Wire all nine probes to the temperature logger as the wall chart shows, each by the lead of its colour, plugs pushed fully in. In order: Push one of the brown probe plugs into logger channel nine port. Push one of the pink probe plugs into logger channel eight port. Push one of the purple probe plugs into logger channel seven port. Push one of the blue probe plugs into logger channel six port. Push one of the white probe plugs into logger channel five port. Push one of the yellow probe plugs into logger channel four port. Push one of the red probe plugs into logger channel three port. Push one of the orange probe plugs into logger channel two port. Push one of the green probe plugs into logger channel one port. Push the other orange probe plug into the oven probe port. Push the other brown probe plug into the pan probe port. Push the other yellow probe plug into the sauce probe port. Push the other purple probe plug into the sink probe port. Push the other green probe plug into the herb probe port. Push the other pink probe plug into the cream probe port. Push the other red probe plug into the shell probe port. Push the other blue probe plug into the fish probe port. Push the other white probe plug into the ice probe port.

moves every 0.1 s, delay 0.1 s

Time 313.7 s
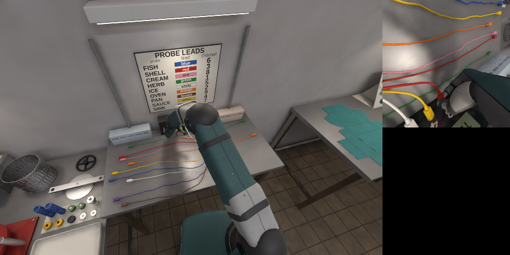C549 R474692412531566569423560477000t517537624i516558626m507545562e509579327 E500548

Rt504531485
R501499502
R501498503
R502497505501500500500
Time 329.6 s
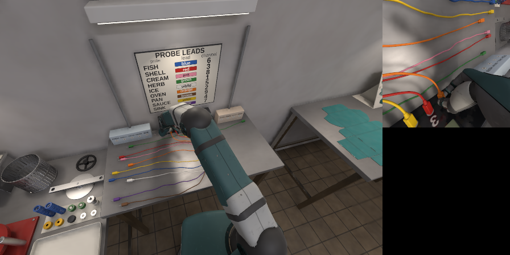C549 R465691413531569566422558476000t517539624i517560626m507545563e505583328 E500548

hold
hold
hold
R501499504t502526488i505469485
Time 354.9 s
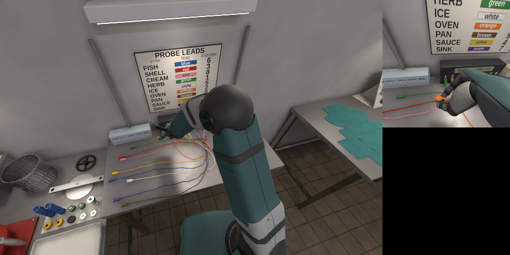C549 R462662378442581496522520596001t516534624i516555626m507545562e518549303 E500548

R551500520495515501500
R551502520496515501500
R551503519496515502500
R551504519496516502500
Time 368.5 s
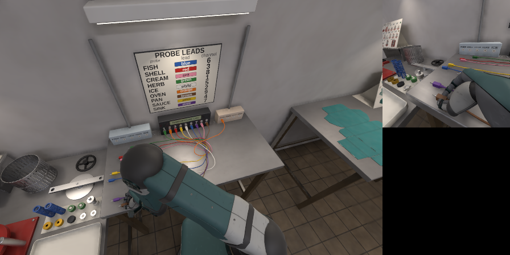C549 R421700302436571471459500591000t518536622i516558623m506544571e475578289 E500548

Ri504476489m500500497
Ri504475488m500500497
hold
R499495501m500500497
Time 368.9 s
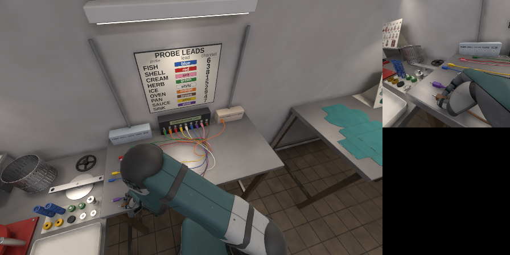C549 R421700302436571471459500591000t518537623i517558623m506544566e475578289 E500548

R498485501
R502477506500501500500t501522490i503478490m500501498
R510472513499504499500t501515494i502485494m500501498
R517470521498507499500t501507498i500491497m500501498
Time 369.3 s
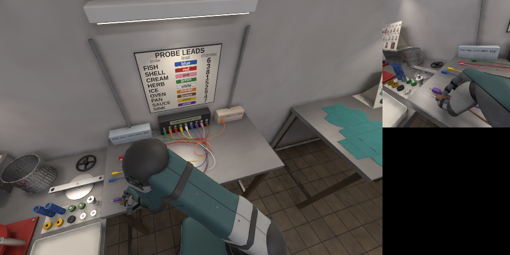C549 R422693304436571472460500592000t516537622i519559624m506544564e478572289 E500548

R523470527498509500500
R526470531498510500500t503510497i501489496
R527470533497511500500t503514495i502487495
R527471535497512500500t503517493i502484493
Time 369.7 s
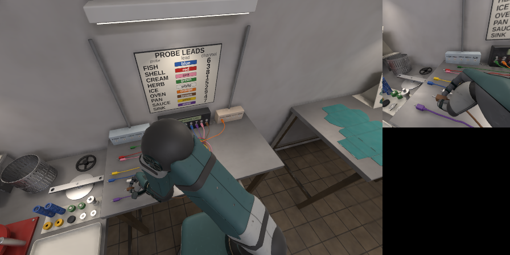C549 R432680316433571479474503596001t516536623i517559624m506545562e491559291 E500548

R527474536497512500500t503520492i503481492
R529477537498512500500t503523490i504478490
R531480537498513500500t503525489i504475488
R533482537498513500500i504475488
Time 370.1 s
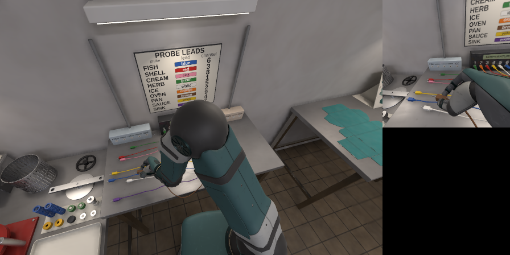C549 R443669332429570489492507599000t517537623i516558624m506545562e505549292 E500548

R535486537498513500500t503527488i505473487
R537489537498514500500
R539492536498514500500
R541495535498514500500
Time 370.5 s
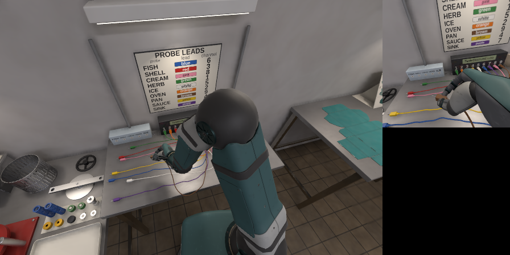C549 R458663348428569501512511599000t517537623i517558624m506545562e516545293 E500548

R543498533498514500500
R544500532498514501500
R545502530498514501500
R547503528498514501500
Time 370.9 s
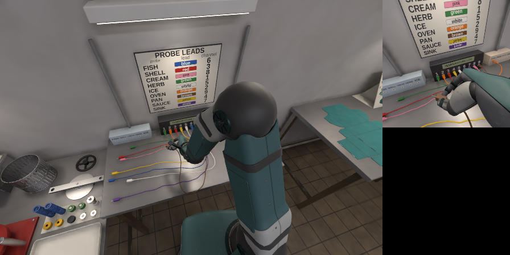C549 R476662362428568513532515594000t517537623i517558624m506545562e523543296 E500548

R548504527498514501500
R549504526499514501500
R549504524499514501500
R550504523498514501500
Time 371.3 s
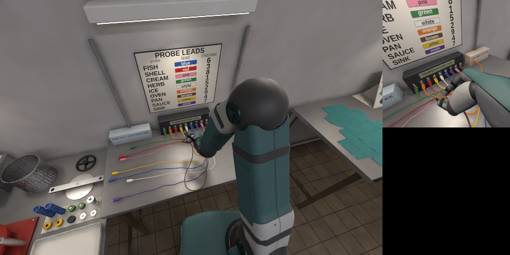C549 R495663374431567526550518585000t517537623i517558624m506545562e530544300 E500548

R550504523498514501500
R550504523498513501500
R549504523499513501500
R549504523499513501500
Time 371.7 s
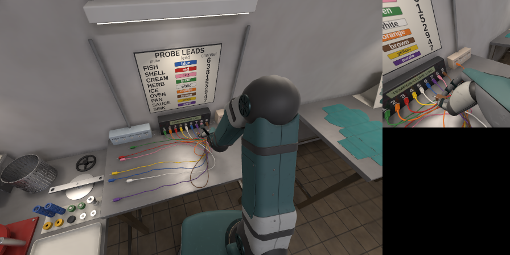C549 R516665384436567538566522572000t517537623i517558624m506545562e537545304 E500548

R549504524498513502500
R548504527498512502500
R547505528499511501500
R545508528499511501500t504527487
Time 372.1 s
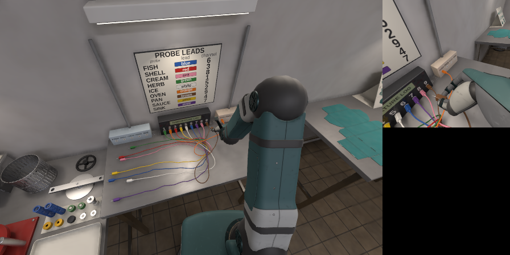C549 R536666396442567547577526558000t517537623i517558624m506545562e544548310 E500548

R544513528499510502500
R542518528499510502500
R540523527499509502500
R538527526499508502500
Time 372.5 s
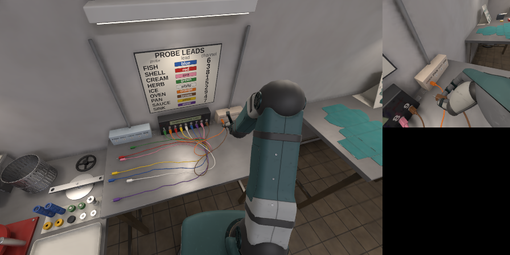C549 R553673408447566554584530546000t517537623i517558624m506545562e551555318 E500548

R537530525499507502500
R533530526500507502500
R529529527500506502500
R520523528
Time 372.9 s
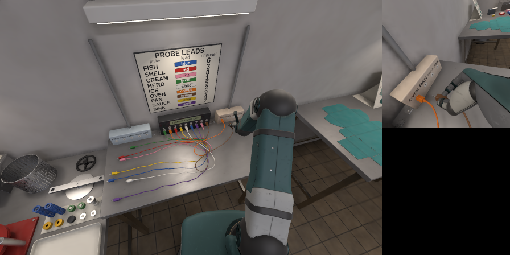C549 R567685420451565559587533536000t518537623i517558624m506545562e558568328 E500548

R508516528500500500500
R500510525
R497506519500499500500
R498503511t503524490i504475488
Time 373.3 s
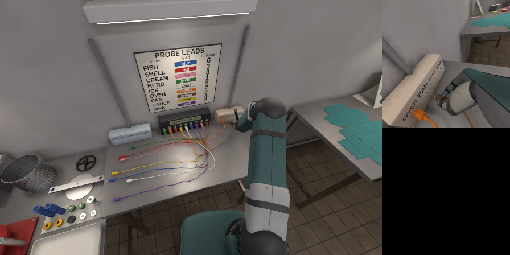C549 R570692432451565558587534535000t518537623i517558624m506545562e560580335 E500548

Rt503521492i503478490
Rt502513495i502485494
Rt502509497i500488495
R500500500t502510497
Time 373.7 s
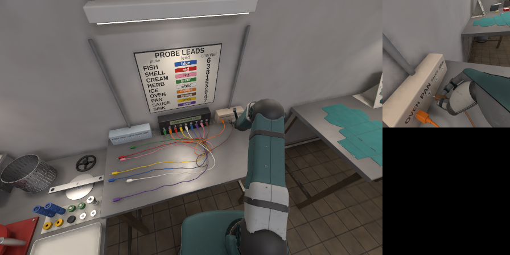C549 R570692434451565558587534536000t518536623i519559624m506545562e560582336 E500548

Ri500488496
hold
hold
Rt501513496
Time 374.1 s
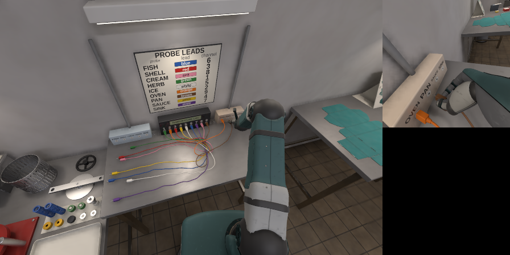C549 R570692434451565558587534536001t519535624i516558624m506545562e560582336 E500548

hold
hold
R501500501500501501500
R501500502499502502500
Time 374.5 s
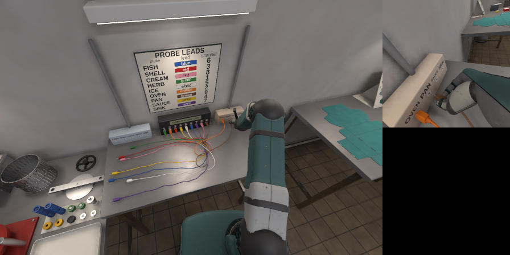C549 R570692434451565558587534535001t519536624i516559624m506545562e560582336 E500548

hold
R500499501
hold
hold
hold
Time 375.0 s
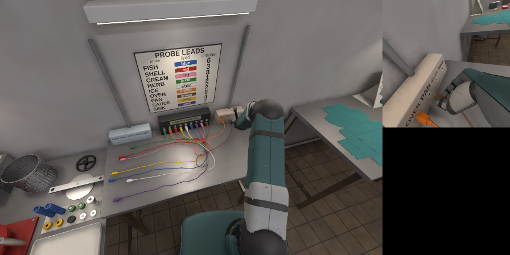C549 R570692434451564559587536534001t519536624i516559624m506545562e560582336 E500548

Rt499512496i502487495m500500501
hold
hold
hold
hold
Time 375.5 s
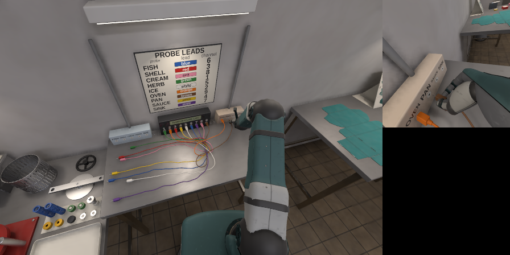C549 R570692434451564559587536534001t518536624i516558624m506545563e560582336 E500548

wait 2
R500500501499500501500
R499500503498501501500
R498500504
R499499504
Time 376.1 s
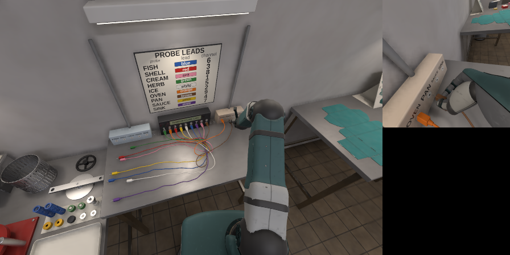C549 R570692435451565558587537533001t518536624i516558624m506545563e559582336 E500548

R499499505500500500500
R499500505
R499501505
R498500505500500501500t501514495i503485494
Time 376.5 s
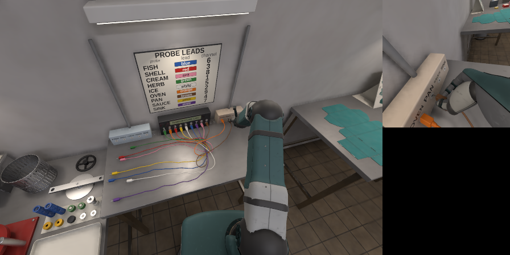C549 R569692437450565558587538533001t517536624i516558624m506545563e559583337 E500548

R499500503t501512496i502487495
Rt502515495i503484494
Rt502519493i503481492
Rt503522491i504478490
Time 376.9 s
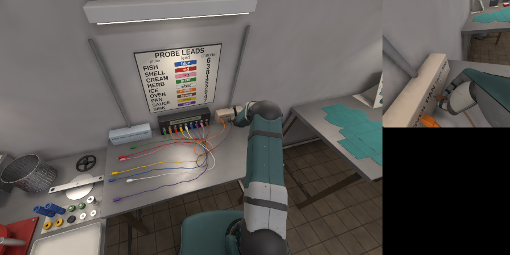C549 R569692438450565558587538532001t516536624i516558624m506545563e559584337 E500548

R499500502t504526488i505474487
R498500503t504529486i506471485
R496500505
R495499506500500501500t504528487
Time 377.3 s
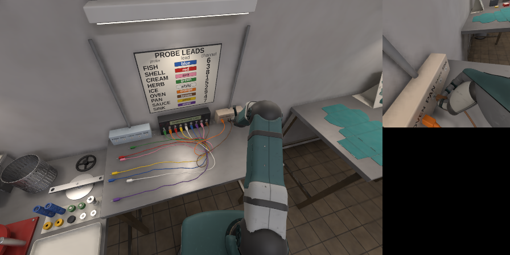C549 R568692438450565558587538532000t516537623i516558624m506545563e559584338 E500548

R496499506
R496498507
R495499508
R493500509
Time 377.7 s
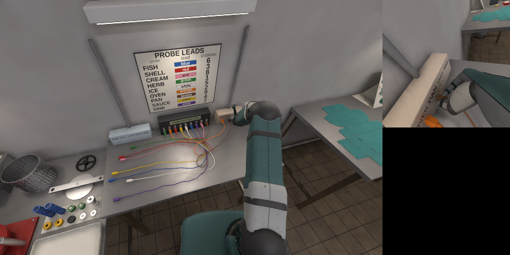C549 R568692440449564558586539532000t516537623i516558624m506545563e558585338 E500548

R493499510
R494499508
Rt503529486i505472486
R494499506
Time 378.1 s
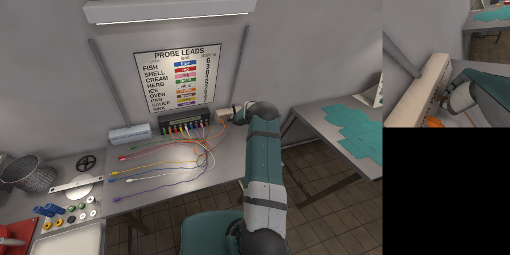C549 R567692441449564557586540532000t516537623i516559624m506545563e558586338 E500548

hold
hold
R497500503501500500500t503521491i503477490
R499500500t501507498i501492498
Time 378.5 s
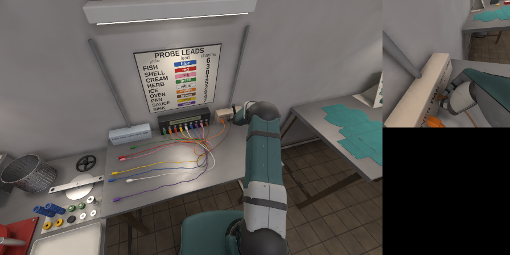C549 R567692441449564557586540532000t515538623i516560625m506545563e558586338 E500548

R499500501500500500500t499499500i499501500
R499499502500500500500t499497500i497503500
Ri499503500
Ri499502500
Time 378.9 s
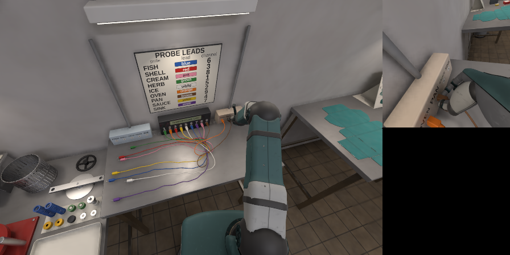C549 R568692440449564558586540531003t514536623i518562625m506545563e558586338 E500548

R500499498t501494500i499503500m500500501
R504492492500501500500t501494501i499503500m500499505
R509483486t501494501i499502500m500500506
R510473480501501499500i499501500m500500506
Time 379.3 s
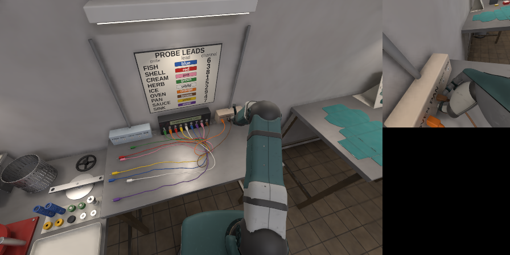C549 R568690439450564558586540531009t515531624i516565625m506544565e559584337 E500548

R507467476501500498500t500498500m500500503
R498465472500498497500m500500502
R487468469501496497500m500500502
R472480471501493497500m500500502
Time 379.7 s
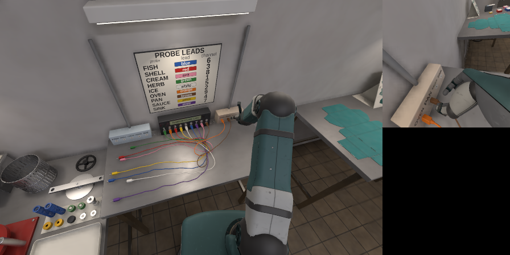C549 R571677429451565559587537532013t515527624i516566625m506544570e559569329 E500548

R459492475500490497500m500500502
R453500478501489497500m500500502
R451502478501489497500
R451502478501489498500m500500502
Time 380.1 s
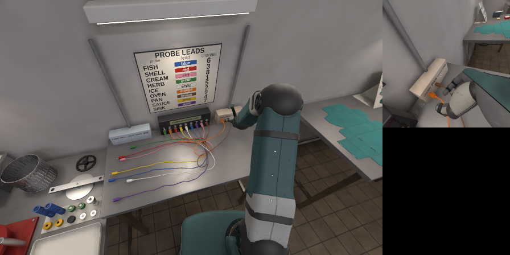C549 R556672417448566554584532543013t515527624i516566625m507544572e553559322 E500548

R450501479501488498500
R450502479501488497500
R450502479501488498500
R450502478502488498500
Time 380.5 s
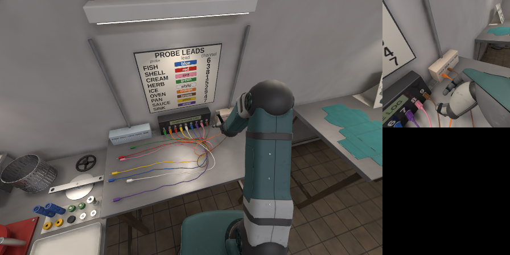C549 R535672407442568546577527558013t515527624i516566625m507544574e545556319 E500548

R450502478502487498500
R450502479501487498500
R451502478501487498500
R450502478502487498500
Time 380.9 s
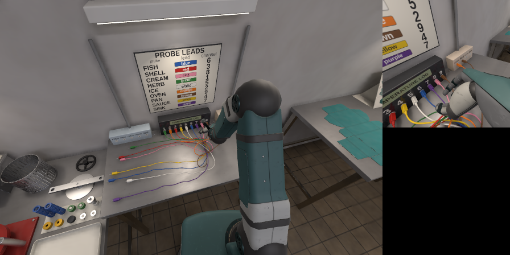C549 R515673397437569536566523572013t515527624i516566625m507544574e536554316 E500548

R450502478502486498500
R450502478502486498500
R450502478502486498500
R451501478502487499500
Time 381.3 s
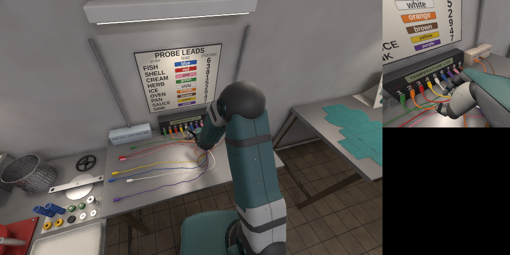C549 R494674386433570525550518585013t515527624i516566625m507544574e527554314 E500548

R450501478503487499500
R450502478503486499500
R450502478503486499500
R450502477502486499500
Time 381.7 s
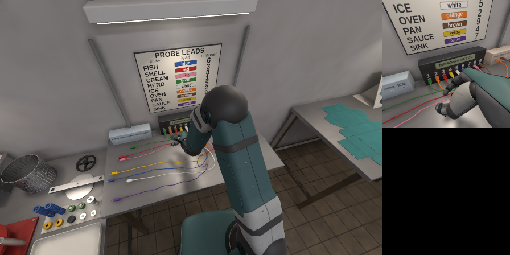C549 R473675377431571514532513594013t515527624i516566625m507544574e518555311 E500548

R451502477502487499500
R451501477503487499500
R451501477503487499500
R451502477503487499500
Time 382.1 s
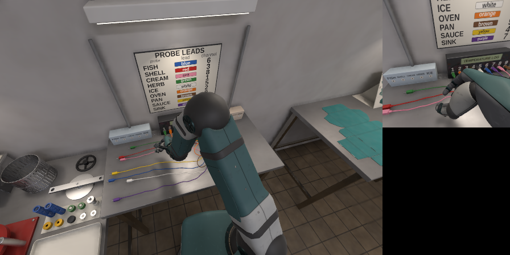C549 R452676367431572503513509599013t515527624i516566625m507544574e508557308 E500548

R451502477503488499500
R452504477503488499500
R453509478503488500500
R458515480503490500500
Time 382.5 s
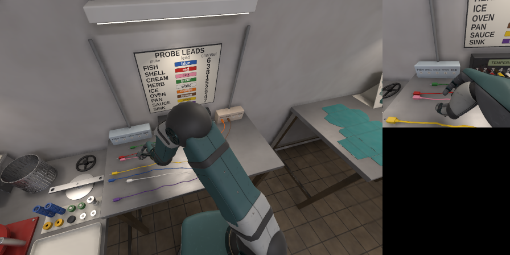C549 R431678356433574493494504600013t515527624i516566625m507544574e499561304 E500548

R464519483503491500500
R471520486502493500500
R478518489501495500500
R485513492501497500500
